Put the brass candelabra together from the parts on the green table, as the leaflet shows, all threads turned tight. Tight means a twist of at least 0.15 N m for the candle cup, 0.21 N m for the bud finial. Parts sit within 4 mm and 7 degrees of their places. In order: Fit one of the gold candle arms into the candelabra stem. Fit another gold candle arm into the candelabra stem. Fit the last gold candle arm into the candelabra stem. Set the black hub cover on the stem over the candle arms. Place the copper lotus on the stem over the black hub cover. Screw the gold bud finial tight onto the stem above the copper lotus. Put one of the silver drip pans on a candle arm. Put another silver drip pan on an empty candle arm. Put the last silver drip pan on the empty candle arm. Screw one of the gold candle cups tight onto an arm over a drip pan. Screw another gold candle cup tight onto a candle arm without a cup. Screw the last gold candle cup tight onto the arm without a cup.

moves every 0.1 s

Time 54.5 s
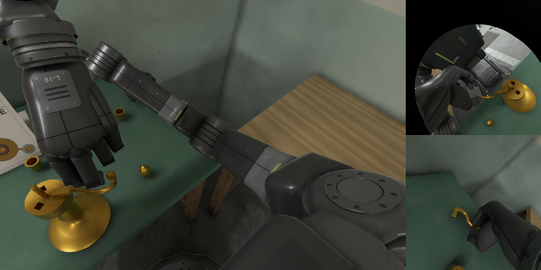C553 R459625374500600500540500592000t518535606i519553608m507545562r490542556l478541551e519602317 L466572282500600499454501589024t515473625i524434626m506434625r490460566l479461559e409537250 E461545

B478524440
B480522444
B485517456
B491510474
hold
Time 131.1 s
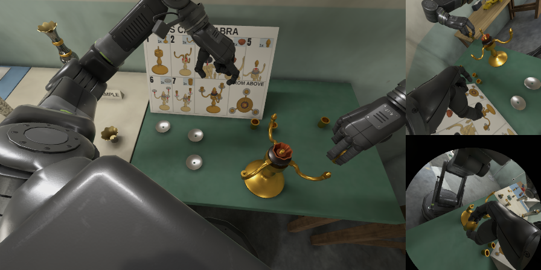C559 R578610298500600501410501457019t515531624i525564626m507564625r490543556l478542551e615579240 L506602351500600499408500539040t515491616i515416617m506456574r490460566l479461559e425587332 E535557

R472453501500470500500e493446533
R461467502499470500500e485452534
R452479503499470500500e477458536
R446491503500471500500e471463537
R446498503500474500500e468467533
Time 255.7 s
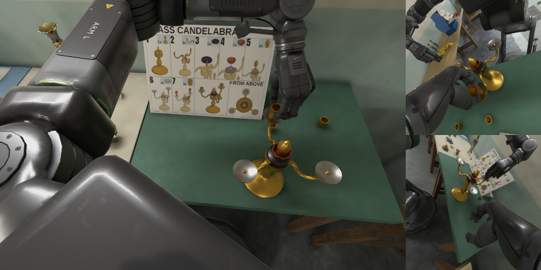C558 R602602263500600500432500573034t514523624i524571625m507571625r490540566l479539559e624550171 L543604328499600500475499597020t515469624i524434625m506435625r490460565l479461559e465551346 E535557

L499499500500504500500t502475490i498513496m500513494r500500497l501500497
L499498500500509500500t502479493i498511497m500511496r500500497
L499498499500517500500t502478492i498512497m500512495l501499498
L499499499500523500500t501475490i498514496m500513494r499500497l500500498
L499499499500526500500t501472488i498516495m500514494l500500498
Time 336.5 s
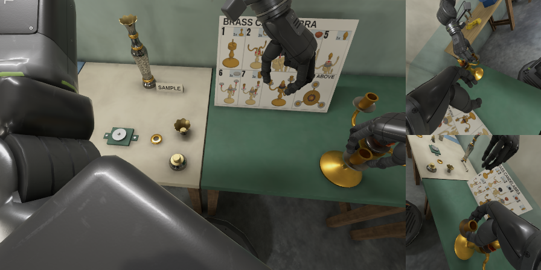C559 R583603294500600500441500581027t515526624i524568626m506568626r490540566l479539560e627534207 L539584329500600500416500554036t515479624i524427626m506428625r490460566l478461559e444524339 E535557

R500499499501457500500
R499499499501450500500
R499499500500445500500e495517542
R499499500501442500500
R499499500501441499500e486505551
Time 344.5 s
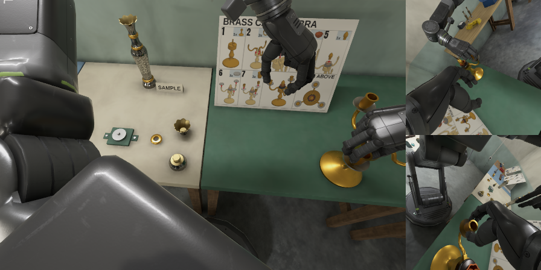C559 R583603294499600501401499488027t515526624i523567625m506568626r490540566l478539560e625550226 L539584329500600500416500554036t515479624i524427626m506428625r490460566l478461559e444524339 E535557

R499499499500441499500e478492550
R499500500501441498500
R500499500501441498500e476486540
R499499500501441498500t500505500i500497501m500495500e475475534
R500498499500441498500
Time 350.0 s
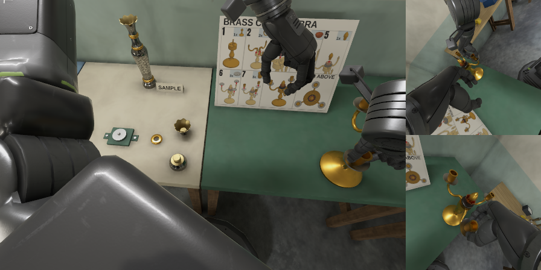C559 R583603294499600500594501535026t515526624i523567625m506566625r490543555l478542550e609517240 L539584329500600500416500554036t515479624i524427626m506428625r490460566l478461559e444524339 E535557

R500498498501439500500e527502448
R500499498501440500500e532514442
R500499498501442500500
R501499499501447500500
R501499499501451500500
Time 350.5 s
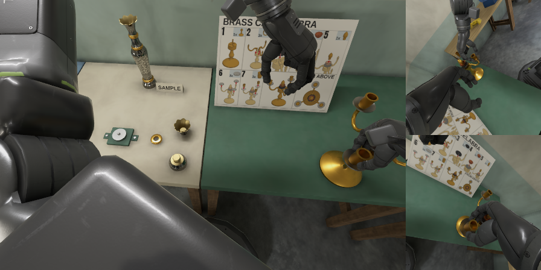C559 R583603294499600500526501597026t515526624i524567625m506566625r490543555l478542550e622523215 L539584329500600500416500554036t515479624i524427626m506428625r490460566l478461559e444524339 E535557

R500499499501456500500m500499501
R500499499501461500500i500499500
R500498500501466500500m500499500
R500498500501469500500t500501500e505512493
R500498500501469500500e511530493
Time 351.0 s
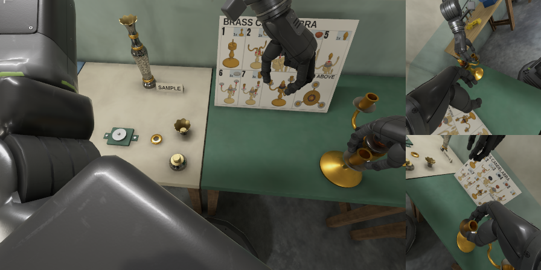C559 R583603294499600500466500594025t515526624i524567625m505566625r490543555l478542550e624524207 L539584329500600500416500554036t515479624i524427626m506428625r490460566l478461559e444524339 E535557

R500500499501467500500e513543497
R500499499501464500500e511544502
R499499499501462500500t500502500i500498500m501498500r500497510l501498508e509544509
R499499499500454499500t500504500i500499500m501495500r500497511l501497509e505545519
R499499499500447499500t500504500m501500500
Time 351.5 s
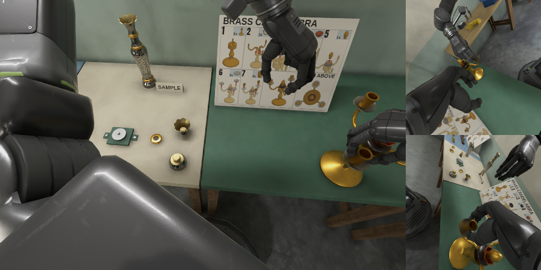C559 R583603294500600500416500554022t515528624i524567626m506565626r490540565l479539558e628544209 L539583329500600500416500554036t515479624i524427626m506428625r490460566l478461559e444523339 E535557

R499499499501451500500t500504500l500500503
R499499499501462500500t500503499i500497499m500497498
R499499498500486500500t500508498i499495499m500493498r500500497l500501498
R499499498500509500500i499495499e501495493
R500499498500531500500r500500497l501500497
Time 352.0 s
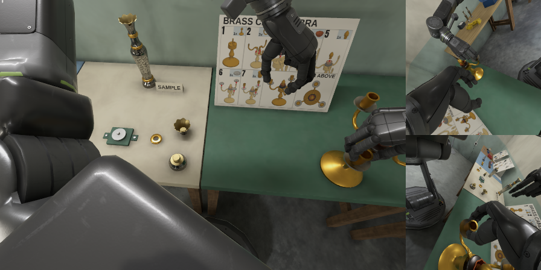C559 R583603294499600501403499526021t515529624i523565625m507564625r490540564l479540558e627550217 L539583328500600500416500554036t515479624i524427626m506428625r490460566l478461559e444524339 E535557

R500499498500543499500t501510497i500496499r500500497l501500498
R500500499500547500500t502511497i500495499m499493498r500500497l501500498
R500499499500546500500t502512497m499492497r500500497l500500498e502483473
R500499499500544500500r500500497l500500498
R499499499500542500500l500500498
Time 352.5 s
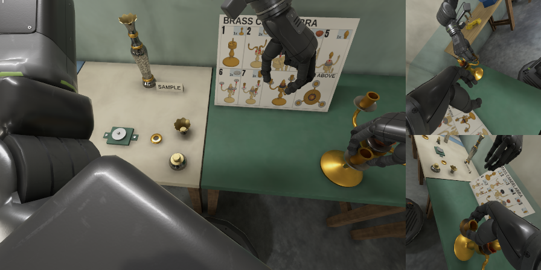C559 R583603294500600500447500585020t515530624i524565625m506564625r490540559l479540554e629543205 L539583329500600500416500554036t515479624i524427626m506428625r490460566l478461559e444523339 E535557

R498499499500540500500t501509498m500493498r500501497l500501498
R498500499500541501500t501508498i499497499m500495498l500501498e501506500 Le500499500
R499500499500542501500i499497499m500494498e502521507 Le500498500
R499499499500545500500t503510497i499496499r499501499l500501499e502523516
R499499500500549500500t503512497m500493498l500501499
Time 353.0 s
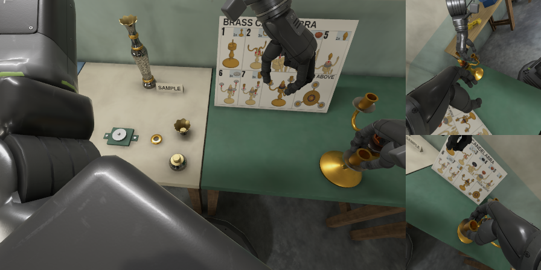C559 R583603294500600500514500599020t514530624i524565625m506565626r490541557l478541552e629547206 L539584329500600500416500554036t515479624i524427626m506428625r490460566l478461559e444524339 E535557

R499499500500547500500t501506499i499498500m500496499r500501500
R499499500500538500500t500499500i500499500m500499500r501499500l500499500
R500499500500525500500t501499500i500501500m500501500
R499499499500512500500t502499500i500502500m500502500
R499499499t502499500i500503500m500502500
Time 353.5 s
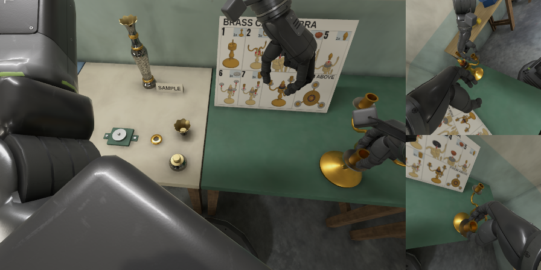C559 R583603294499600501557500582025t513527624i524566626m506566626r491540557l478540552e627548219 L539584329500600500416500554036t515479624i524427626m506428625r490460566l478461559e444524339 E535557

Ri500502500
Rt501499500
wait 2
R499500499m500501500r500500502l501500502
Rm500501499r499501505l500499503
Rt501500500r499500505l500499503
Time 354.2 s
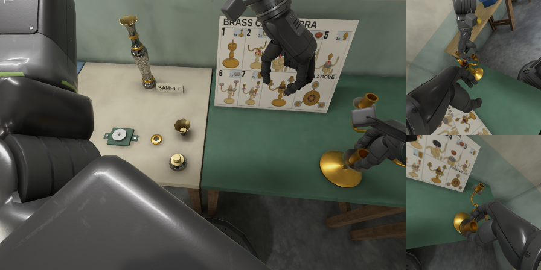C559 R583604294499600501557500582027t514526624i524568626m506568626r491540558l479540553e627548219 L539584329500600500416500554036t515479624i524427626m506428625r490460566l478461559e444524339 E535557

R499499499l500499505
Rr500500502
Rr500500502l501500504
Rr500500502
Rr500500502
Rr500500502
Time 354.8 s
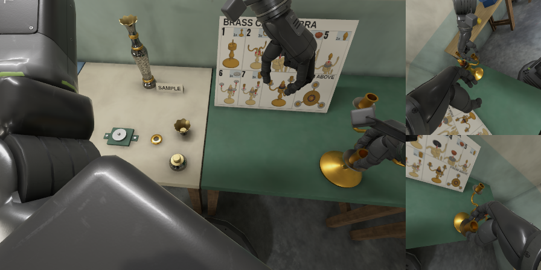C559 R583604294499600501557500582027t515526624i524568626m506568625r490540565l479539559e627548219 L539584329500600500416500554036t515479624i524427626m506428625r490460566l478461559e444524339 E535557

hold
Rt500503500i500497500m500498500
Rt500505500i500495500m500495500
Rt500505500i500494500
Rt500501500i500497500m499500500
Rt501512497i499495498m500495498r500500499l500500499
Rt502524491i498489496m499489495r500500497l500500497
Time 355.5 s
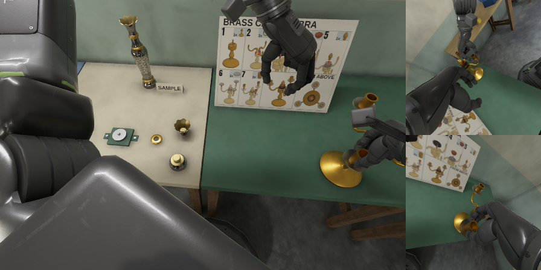C559 R583604294499600501557500582021t515528625i524564626m506566625r490540566l479539559e627548219 L539584329500600500416500554036t515479624i524427626m506428625r490460566l478461559e444524339 E535557

R500499499500501500500t504533486i497485494m499485493
R500498500500505500500t503531487r500500497l501500497
R500498500500511500500i497483494m500485494r500500497l501501498
R500498500500518500500l501501498e494497520
R500498500500524500500t504531487r500500497l500500498
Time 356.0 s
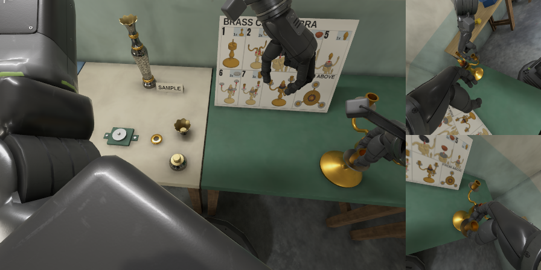C559 R582603294499600501570500571018t512530624i523563625m506565625r490540561l479540555e626547223 L539583329500600500416500554036t515479624i524427626m506428625r490460566l478461559e444523339 E535557

R500499499500527499500
R501499499500528499500t508530488i498486495r500501497l500500498e490498527
R501499498500528500500e487487526
R501499498500527500500t510528489i498488496m499486494l500501498e485480525
R500499498499522500500t511527490r500501499e487478520 Le500503501
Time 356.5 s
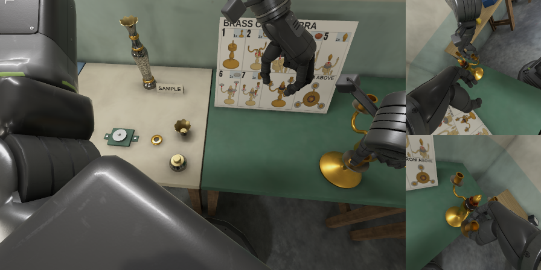C559 R583604294500600501593500538017t510531624i524561625m506565625r490541557l479540552e621544236 L539584329500600500416500554036t515479624i524427626m506428625r490460566l478461559e445524339 E535557

R500499498499517500500t511526490i497489496l500501499e490483515
R500499498500510500500m500487494r499501499l500501499
Rt512525491r499501499
Rt513525491
Rr500501499
hold
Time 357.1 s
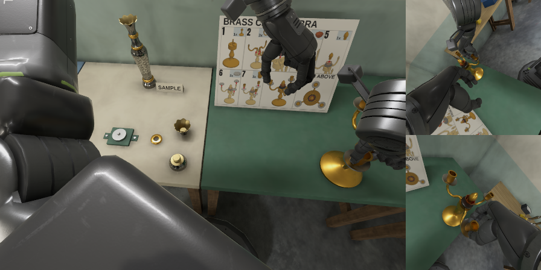C559 R582603294500600501597500523018t510531624i524562625m506566625r490543556l478542551e618539240 L539584329500600500416500554036t515479624i524427626m506428625r490460566l478461559e444524339 E535557

R500499498499504501500t514525490e497493502
R500499498499509501500e494488506
R500499498500514500500t515526490m499486494e489484511
R500499498500516500500t515527489i497487495m499485494e488482511
R500499498500513500500t515528489
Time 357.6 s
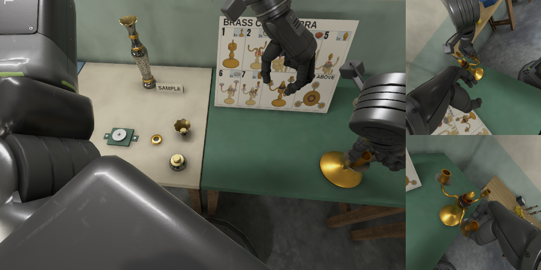C559 R583604294500600501600500509018t511531624i524562625m506566625r490543556l478542551e614534243 L539584329500600500416500554036t515479624i524427626m506428625r490460566l478461559e444524339 E535557

hold
R500499498500503500500t516529488
hold
Rt517529488
Rt512522493i498490497m499488496
R500498498t505508499i499497499m500496499
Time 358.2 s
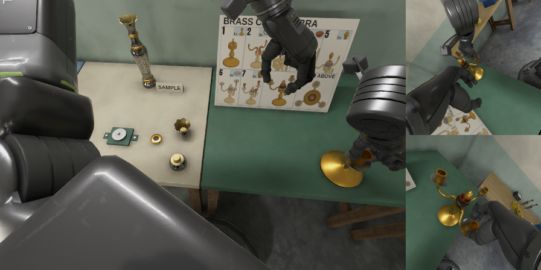C559 R582603294500600501600500503018t511530624i525562625m506566625r490543556l478542551e613532244 L539583328500600500416500554036t515479624i524427626m506428625r490460566l478461559e444524339 E535557

Rt500499500i500501500m500501500
R500498498t500499500
Rt501498500i499502500m500502500
Rt501498500i499502500m500502500
Rt501495500i499504500m500504500r500499501l500499501
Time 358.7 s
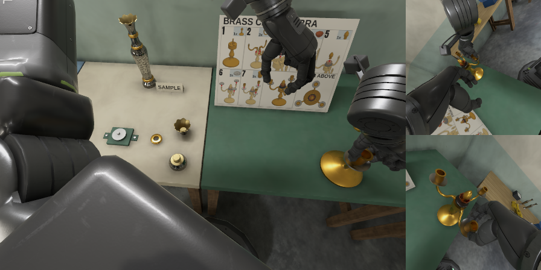C559 R583603294500600501600500502025t511527624i524566625m506569626r490543556l478542551e613532244 L539583329500600500416500554036t515479624i524427626m506428625r490460566l478461559e444524339 E535557

Rt503496500i500504500m500502500r500499502
Rt503498500i500504500m500500499r500498506l501498505
Rt503500500i500502500m500499500r500499504l501499504
R500498499t502497500i500503500m500502500l501498504e498494500
R500495499r500500502l500500504e497489499
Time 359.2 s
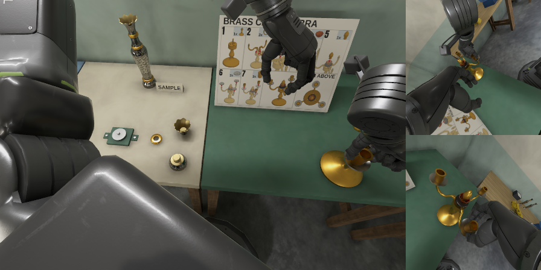C559 R583603294500600501600500502033t514523624i524571625m506571625r490541561l479539556e613532244 L539583329500600500416500554036t515479624i524427626m506428625r490460566l478461559e444524339 E535557

R500490499e495482498
R500484499r500500502e495480496
R500475499t500495500i500505500m500505500r500500502l501500501e496479493
R500467499t500490500i500511500m500510500r500500502l501500501e494474490
R500464498t500489500i500511500m500511500r500500502e492470488
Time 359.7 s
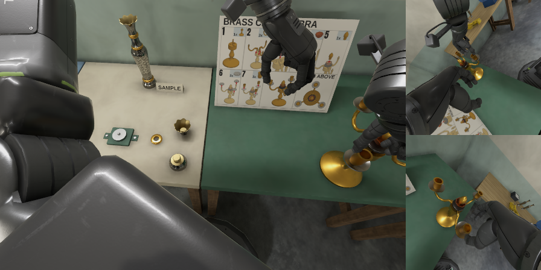C559 R583592294500600501600500502049t515515624i524579626m507579625r490541564l479539559e611522241 L539584329500600500416500554036t515479624i524427626m506428625r490460566l478461559e444524339 E535557

R500465498r500500502e493475489
R499471499e495481491
R500480499e495485493
R500488499e495489496
Re498495498
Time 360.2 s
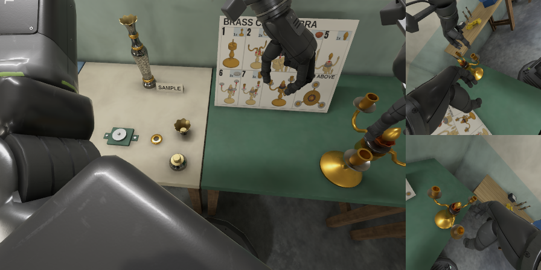C559 R583582294500600501600500502059t515509624i524584625m507584625r490541566l479539560e608513237 L539584329500600500416500554036t515479624i524427626m506428625r490460566l478461559e444524339 E535557

hold
hold
hold
hold
R500499499
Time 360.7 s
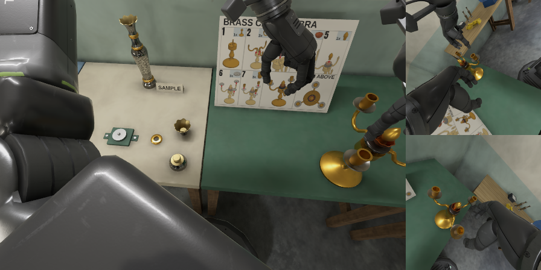C559 R583582294500600501600500502059t515509624i524584625m507584625r490541566l479539560e608512237 L539584329500600500416500554036t515479624i524427626m506428625r490460566l478461559e444524339 E535557

hold
hold
hold
hold
hold
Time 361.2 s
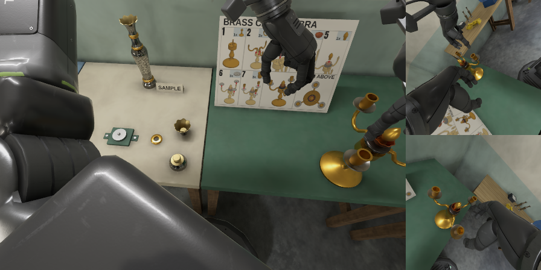C559 R583582294500600501600500502059t515509624i524584625m507584625r490541566l479539560e608512237 L539584329500600500416500554036t515479624i524427626m506428625r490460566l478461559e444524339 E535557

done
